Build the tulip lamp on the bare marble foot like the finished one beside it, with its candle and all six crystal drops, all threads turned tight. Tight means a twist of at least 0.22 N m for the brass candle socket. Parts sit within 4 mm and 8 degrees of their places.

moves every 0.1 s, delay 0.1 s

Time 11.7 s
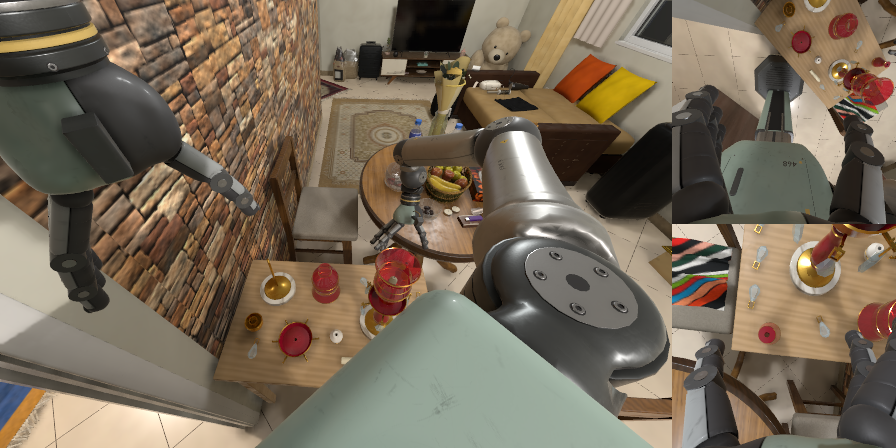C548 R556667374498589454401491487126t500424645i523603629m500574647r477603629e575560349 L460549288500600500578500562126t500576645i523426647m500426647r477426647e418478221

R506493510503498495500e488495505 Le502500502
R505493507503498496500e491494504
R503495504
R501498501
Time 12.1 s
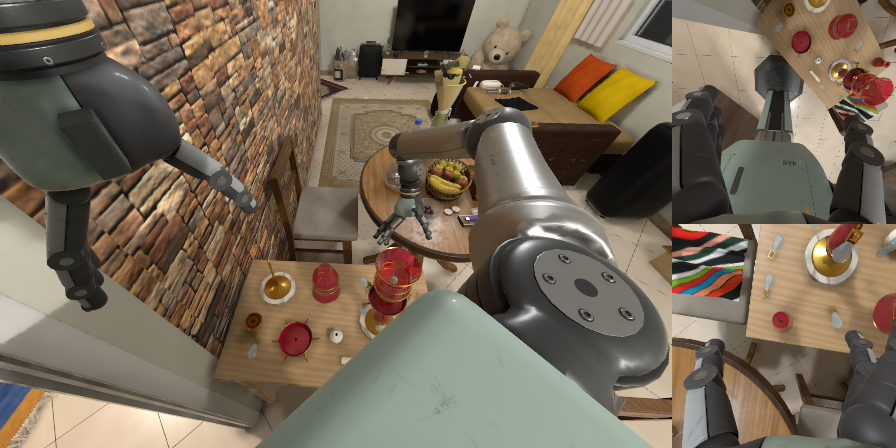C548 R559664380506590458401499484126t500424645i523603629m500574647r477603629e570557350 L460548288500600500578500562126t500576645i523426647m500426647r477426647e418477221

R500498500500500499500
hold
hold
hold
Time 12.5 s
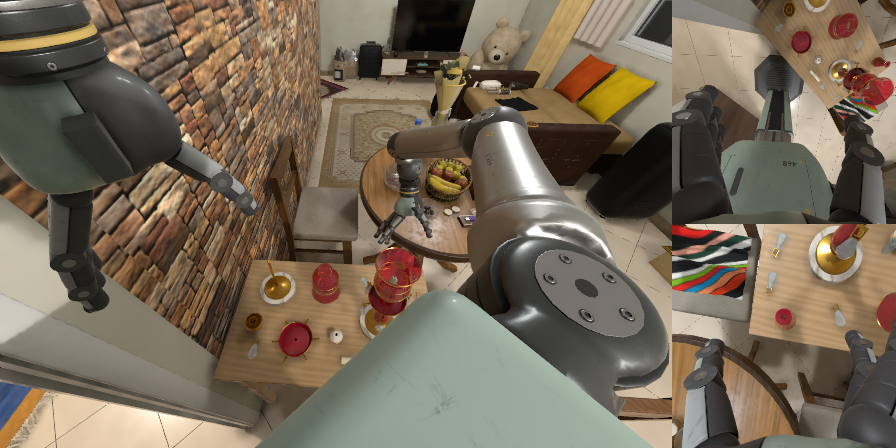C548 R560664381507590458401500483126t500424645i523603629m500574647r477603629e569557351 L460549288500600500578500562126t500576645i523426647m500426647r477426647e418478221

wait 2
R499498497
hold
R500498497
hold
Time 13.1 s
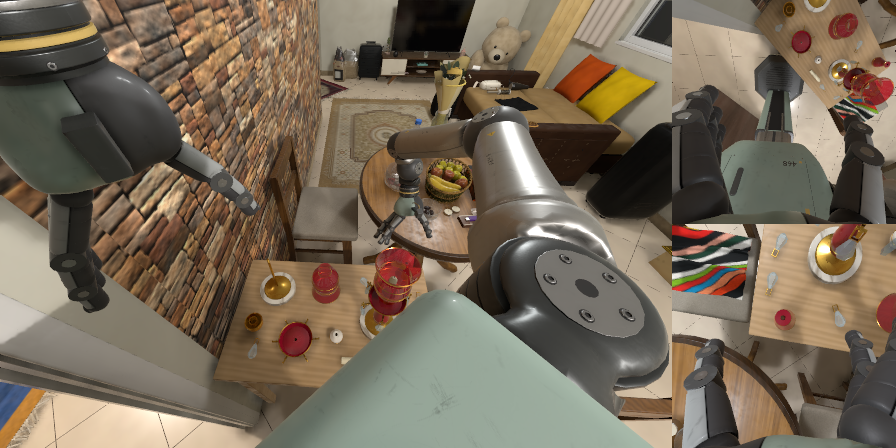C548 R560664380507590458401500483126t500424645i523603629m500574647r477603629e570557351 L460549288500600500578500562126t500576645i523426647m500426647r477426647e418478221

hold
R500504498t500502500m500499500
R500510498501500500500t500505500m500495500
R500520497t500508500m500492500
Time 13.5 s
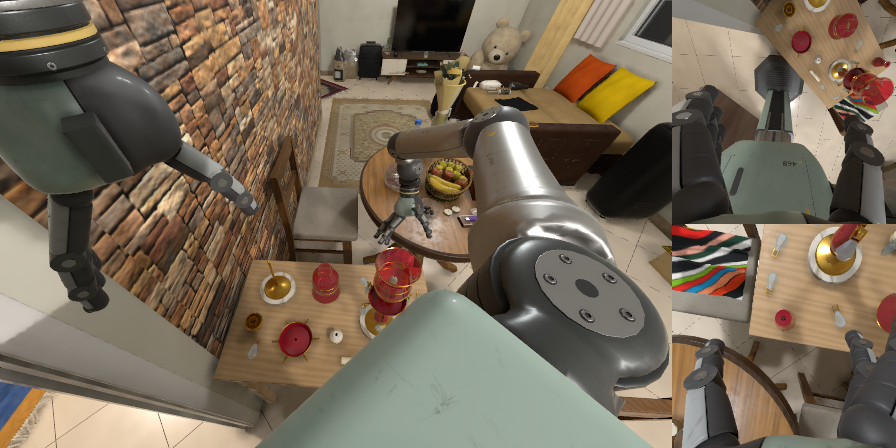C548 R560664380507590458401500483126t500425645i523603629m500573647r477603629e570558351 L460549288500600500578500562126t500576645i523426647m500426647r477426647e418478221

R501528495t500510500m500490500
R501531494t500510500m500490500
R501529494t500509500m500490500
R500519494t500507499m500490499
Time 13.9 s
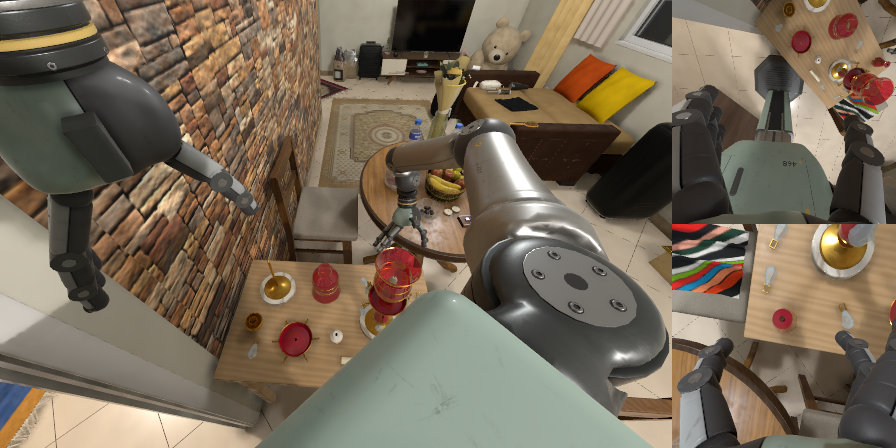C548 R560675379507591458401500483108t500436646i523603629m500562647r477603629e567564351 L460549288500600500578500562126t500576645i523426647m500426647r477426647e418478221

R500510495t500506499m500489499
Rt500506500m500489500
Rt500507500m500489500
Rt500508500m500489500
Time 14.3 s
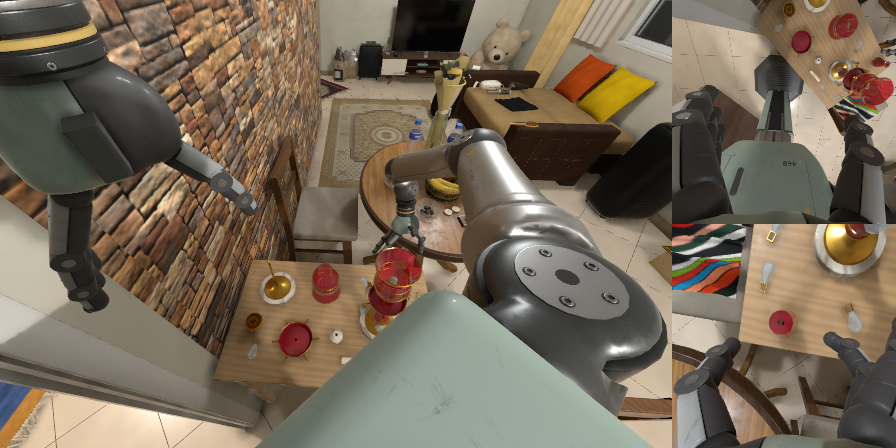C548 R560682378507591458401500483087t500443645i523603629m500549646r477603629e566567351 L460549288500600500578500562126t500576645i523426647m500426647r477426647e418478221

Rt500509500m500489500
Rt500509499m500495500
R500499498t500509500m500495500
Rt500509500m500496500
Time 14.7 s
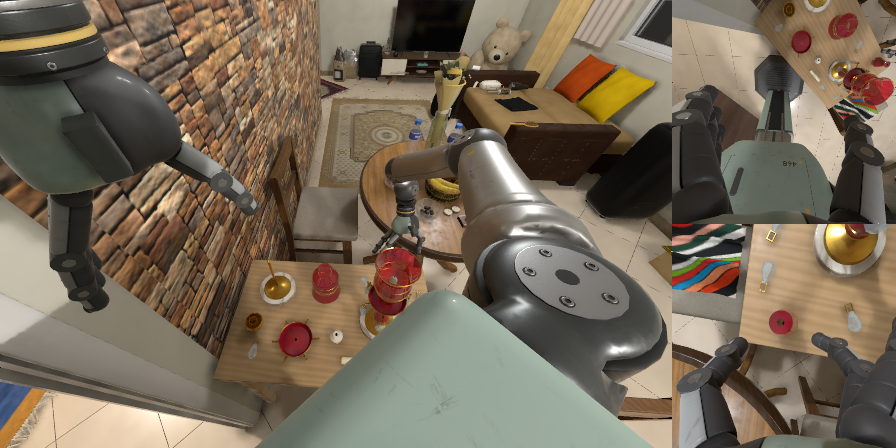C548 R560681378507591459401500483067t500452645i523603629m500537646r477603629e566567351 L460549288500600500578500562126t500576645i523426647m500426647r477426647e418478221

Rt500509500
Rt500504500
Rt500505500
R500499498i500499501m500494499r500499501
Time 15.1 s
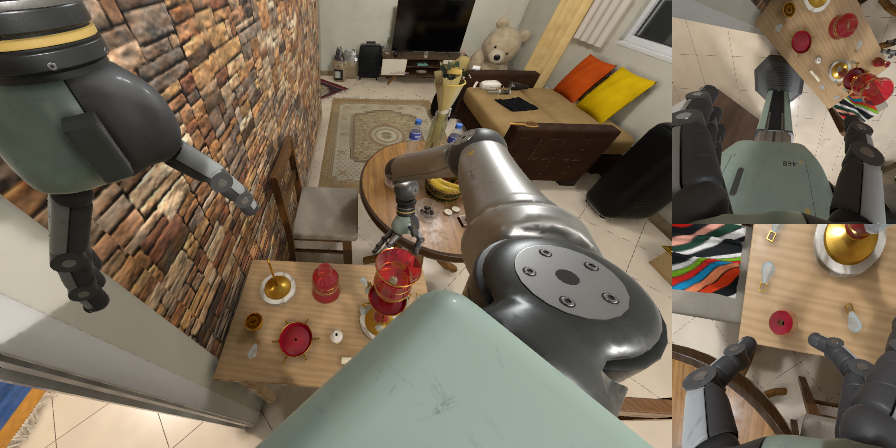C548 R560682378507591459401500483054t500461645i523603629m500533647r477603629e566567351 L460549288500600500578500562126t500576645i523426647m500426647r477426647e418478221

R500504496t500501500i500500501m500499500r500500501
R501510493t500503500m500497500
R503518489t500505500m500497501
R503523487
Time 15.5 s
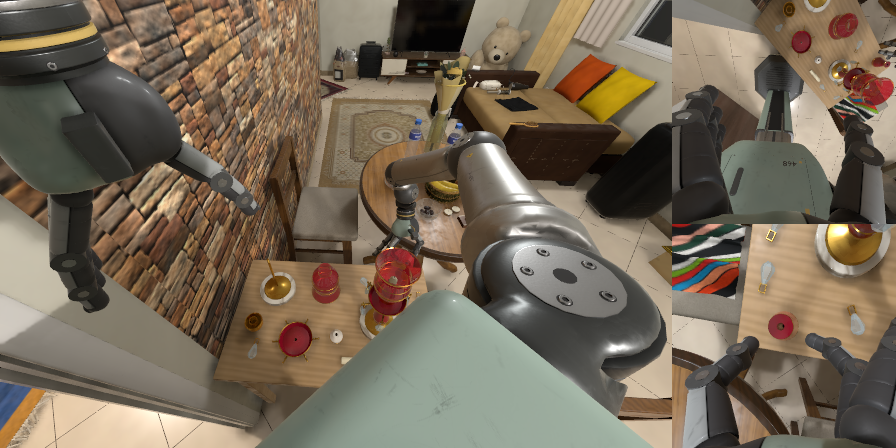C548 R561685376507591459401500483048t500464645i523602630m500530646r477602630e566568351 L460549288500600500578500562126t500576645i523426647m500426647r477426647e418478221

R502519489t500505500
R501512492t500506499m500492498
R500505496t500517496i500499501m500475492r500499501
R500501498t500502500i500502498m500501500r500502498
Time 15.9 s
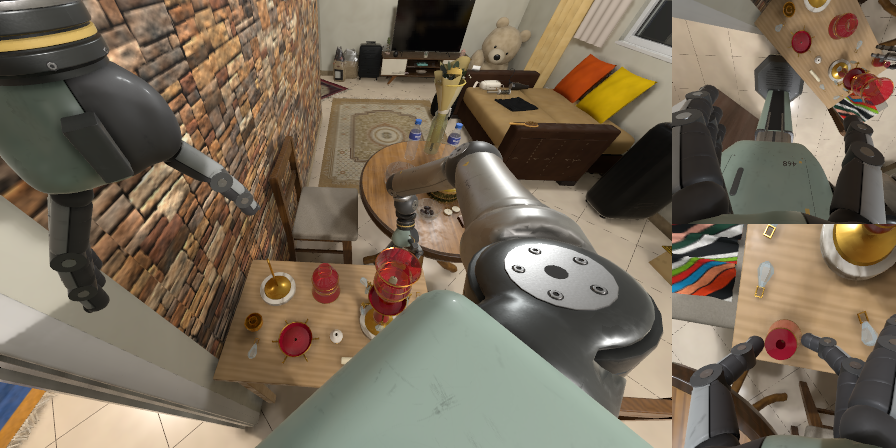C548 R561693372508591458401500483035t500470645i523601631m500524646r477601631e566573350 L460549288500600500578500562126t500576645i523426647m500426647r477426647e418478221

hold
Rt500495501m500513503
Ri500503497m500506501r500503497
Rt500499500m500501500
